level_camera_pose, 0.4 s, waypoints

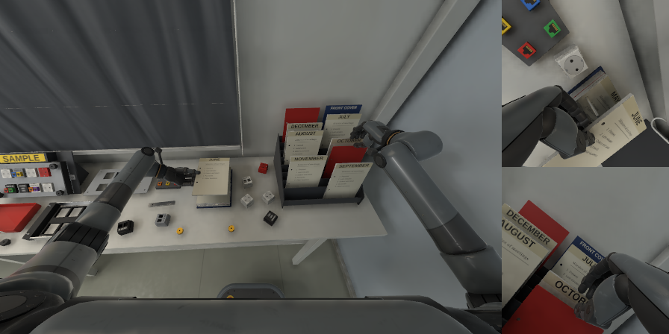R 407 434 492, -2 91 42, -4 -42 91, 15, tips 17 31 123, 25 63 124, 6 63 125, -14 63 121. L -244 616 467, 100 -1 9, 0 -100 -7, 0, tips 17 -37 123, 24 -53 125, 6 -53 124, -13 -51 120. Base. Head 0 50. Camera 721, 0 77 64, 100 0 0
R602608373498591542496458591015t500500500i500500500m500500500r500500500 L439654367600499509500400493000t500500500i500500500m500500500r500500500 B500500500 E500500

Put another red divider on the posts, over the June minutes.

R602611374498591542496458591015i500501500 L439657367600499509500400494000t505470485i498520490m500505498r500503498
